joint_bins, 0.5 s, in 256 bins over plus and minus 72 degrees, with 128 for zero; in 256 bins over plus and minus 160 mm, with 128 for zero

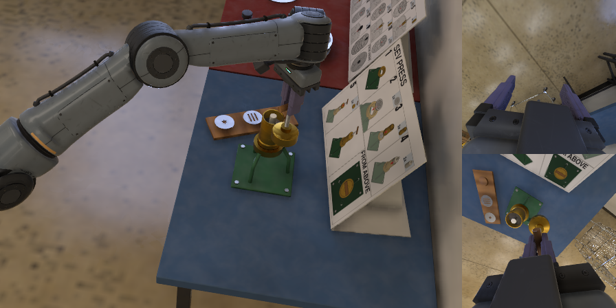R joints 4 124 -118 44 69 69 -127, -14 -861 294, -1 0 -100, -100 3 1, 13. L joints 146 8 -113 103 -61 50 -172, 392 -7 325, 0 0 -100, 0 -100 0, 94. Torso joints 380. Base. Camera -777 -73 1277, 53 -44 -73, -57 -82 9

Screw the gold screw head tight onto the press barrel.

140 117 155 100 121 163 86 0 128 128 128 128 128 128 128 255 128 128 128 128
